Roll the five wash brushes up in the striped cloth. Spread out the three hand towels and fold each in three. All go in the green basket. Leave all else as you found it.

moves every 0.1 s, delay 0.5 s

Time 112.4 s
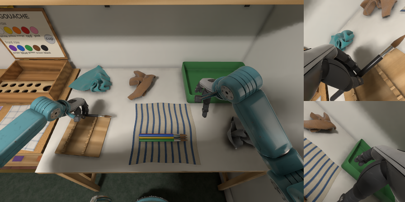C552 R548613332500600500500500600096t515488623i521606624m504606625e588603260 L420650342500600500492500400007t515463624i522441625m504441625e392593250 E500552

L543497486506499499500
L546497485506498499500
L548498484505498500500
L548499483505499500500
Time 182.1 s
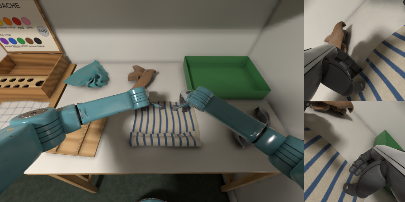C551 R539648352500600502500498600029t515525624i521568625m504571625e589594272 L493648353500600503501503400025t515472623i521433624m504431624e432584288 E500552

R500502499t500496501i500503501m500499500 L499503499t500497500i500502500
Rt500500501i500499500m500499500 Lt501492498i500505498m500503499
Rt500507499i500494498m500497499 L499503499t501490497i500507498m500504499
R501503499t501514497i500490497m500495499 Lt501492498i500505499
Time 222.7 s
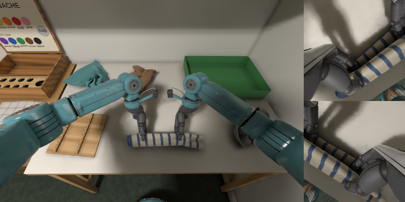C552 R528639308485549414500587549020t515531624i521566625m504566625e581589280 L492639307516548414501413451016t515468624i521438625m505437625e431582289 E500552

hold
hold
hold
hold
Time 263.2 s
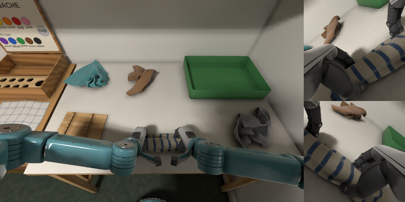C552 R528647304485599503500497600037t515521624i521574625m504574625e606591259 L494647304516599503501503400035t515477624i521427625m504426625e414588278 E500552

Rt501514497
hold
Lt501487497m500505499
hold
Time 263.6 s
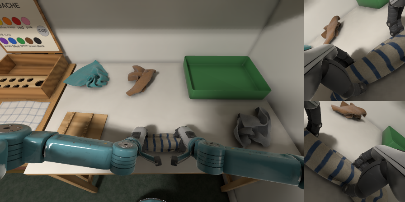C552 R528647304485599503500497600035t515522624i521573625m504573625e606591259 L494647304516599503501503400035t515477624i521427625m504427625e414588279 E500552

L500500501
R500500501
hold
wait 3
L500501501
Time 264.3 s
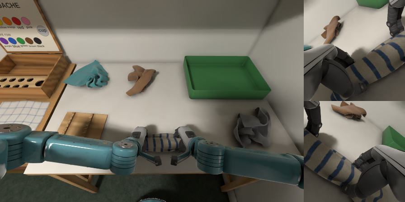C552 R528647304485599503500497600035t515522624i521572625m504572625e606591260 L494647304516599503501503400035t515477624i521428625m504427625e414588279 E500552

R500501501
hold
hold
hold
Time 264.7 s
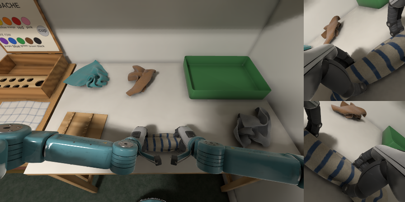C552 R528647304485599503500497600035t515522624i521571625m504573626e606591260 L494647304516599503501503400035t515477624i521428625m504427625e414588279 E500552

hold
R500499500 L500499501
R500497500 L500497501
R500496501 L500496501
R500495501 L500495500
R500494500 L500494500
R500494500 L500494500
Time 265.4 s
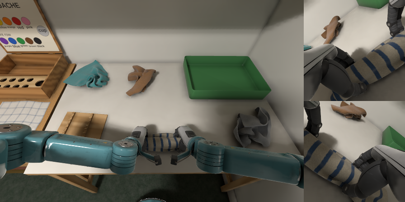C552 R528647305485599503500497600035t515522624i521571625m504572626e606591260 L494647304516599503501503400035t515477624i521428625m504427625e414588279 E500552

R500493501 L500493500
R500493501 L500493500
R500493501e502495505 L500493501i500508498
R500492501499500500500 L500493502499500500500
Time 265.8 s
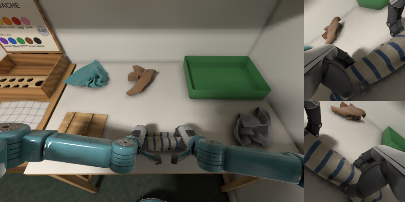C552 R528646305485599503500497600035t515522624i521571625m504573626e606590260 L494646304516599503501503400035t515477624i521428625m504427625e414587279 E500552

R500491502 L500492502
R500491502498500500500 L500491502499500500500i499508499
R500490503 L500490503499500500500
R500490504499500500500 L500489504499500500500e499492506
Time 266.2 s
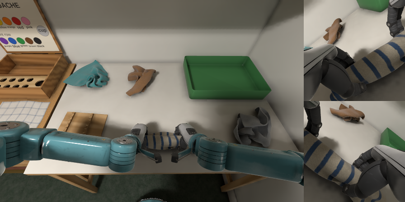C552 R528643305485599503499497600035t515522624i521571625m504573626e607590261 L494643305516599503501503400035t515477624i521428625m504427625e413586279 E500552

R500489504499500500500 L500489504499500500500
R500489504499500500500 L500490504499500500500
L500493503499500500500
R500498501
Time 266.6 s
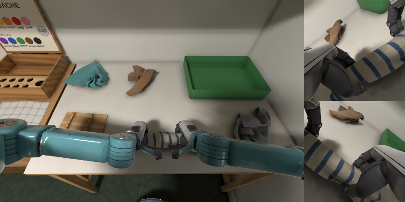C552 R528639306485599501499499600035t515522624i521571625m504573626e607588263 L494639305516599502500502400035t515477624i521428625m504427625e413585280 E500552

hold
hold
hold
R500489504 L500490504500499500500
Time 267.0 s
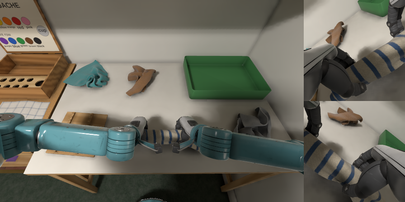C552 R528635307485599500499500600035t515522624i521571625m504573626e607586265 L494635307516599500500500400035t515477624i521428625m504427625e413582282 E500552

R500479509500499500500 L500479508501498500500
R500475513501498500500 L500475511
R500477514501498500500 L500477512501498500500e502487509
R500480516 L500480514
R501483518501498500500 L500483515501498501500
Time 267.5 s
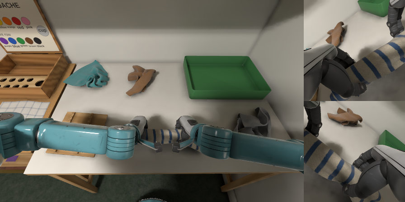C552 R528634307485599500499500600035t515522624i521571625m504573626e607586265 L494634307516599500501500400035t515477624i521428625m504427625e413582283 E500552

R501486520501497500500e501488510 L500486517501497501500
R501487523501497500500e500488510 L501488519501497500500
R500489525501497500500e499490509 L500490522501496500500
R500490528502496500500e498491509 L500490524502496500500
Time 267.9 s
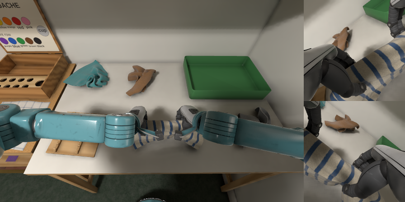C552 R528624313484599501497499600035t515522624i521571625m504572626e608582269 L494624312516599502503501400035t515477624i521428625m504427625e413578286 E500552

R500491530502496500500e497491510 L500490525502496500500
R500491532502496501500i500492499 L501492526502496500500
R500492533502497501500 L501493528502496500500
R500494533502497500500 L501494528501496500500
